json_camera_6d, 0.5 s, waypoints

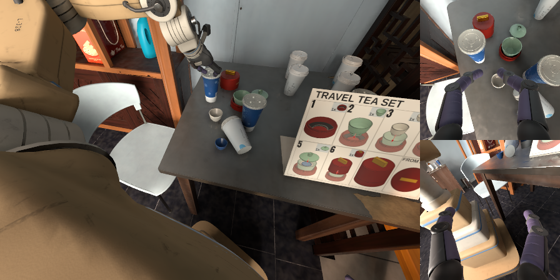R 309 375 350, -68 -36 64, 73 -19 66, 126, tips 0 -74 146, 0 74 147. L -2 -254 588, 30 4 95, 88 37 -30, 26, tips 0 21 146, 0 -21 147. Base. Camera 1287, 0 -62 -78
{"right": {"position": [0.309, 0.375, 0.350], "rotation": [0.117, -0.913, -0.390, 0.726, -0.189, 0.662], "gripper": 0.126, "thumb": [0.000, -0.074, 0.146], "index": [0.000, 0.074, 0.147]}, "left": {"position": [-0.002, -0.254, 0.588], "rotation": [0.363, -0.928, -0.078, 0.881, 0.369, -0.295], "gripper": 0.026, "thumb": [0.000, 0.021, 0.146], "index": [0.000, -0.021, 0.147]}, "base": [0.000, 0.000, 0.000]}

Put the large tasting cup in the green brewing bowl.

{"right": {"position": [0.309, 0.375, 0.351], "rotation": [0.117, -0.913, -0.390, 0.726, -0.189, 0.661], "gripper": 0.126, "thumb": [0.000, -0.074, 0.146], "index": [0.000, 0.074, 0.147]}, "left": {"position": [-0.001, -0.135, 0.729], "rotation": [0.366, -0.927, -0.078, 0.878, 0.372, -0.302], "gripper": 0.025, "thumb": [0.000, 0.021, 0.146], "index": [0.000, -0.021, 0.147]}, "base": [0.000, 0.000, 0.000]}
